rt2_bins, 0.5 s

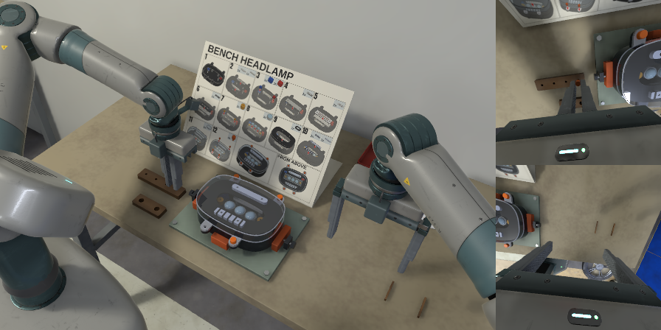R 502 -280 167, 0 0 -100, 10 -99 0, 128. L 465 205 45, 0 0 -100, 11 -99 0, 12. Camera -15 -396 840, 57 44 -70, 63 -78 2

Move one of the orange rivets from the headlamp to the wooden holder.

0 128 128 128 128 128 128 0 128 128 120 128 128 128 255
